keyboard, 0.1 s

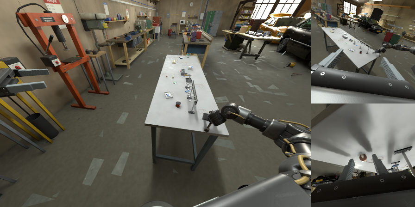R 402 597 522, 27 74 61, -92 0 40, 52. L -394 166 333, 82 15 56, 56 0 -83, 110. Base. Camera 625, 0 65 76, 100 0 0

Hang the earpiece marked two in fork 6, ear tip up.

R> d1 f3 w1 x10
